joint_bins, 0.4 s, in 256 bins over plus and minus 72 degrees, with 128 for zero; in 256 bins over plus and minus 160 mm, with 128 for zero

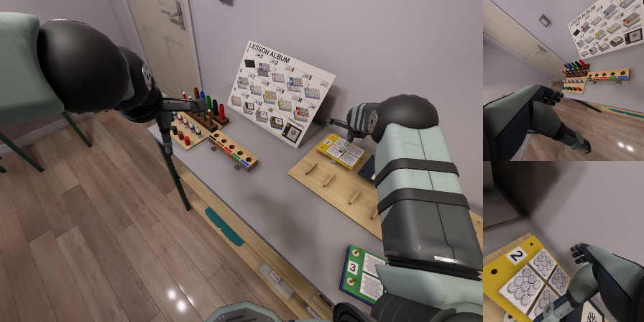R joints 109 22 -13 61 15 -15 26, 598 -534 871, 0 0 -100, 54 -84 0, 81, tips 12 -27 93, 17 109 90, 3 104 94, -11 98 94. L joints 158 13 53 110 53 -19 3, 476 60 1152, 0 0 -100, -100 0 0, 81, tips 13 10 103, 18 -89 104, 3 -89 105, -11 -90 102. Torso joints 730. Base. Camera 130 -18 1458, 62 -13 -77, -21 -98 0

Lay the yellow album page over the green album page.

125 128 129 126 128 129 129 255 128 131 131 128 125 131 128 126 131 128 128 129 128 128 128 128 128 128 128 255 128 128 128 128 128 128 128 128 128 128 128 128 128 128 128 128
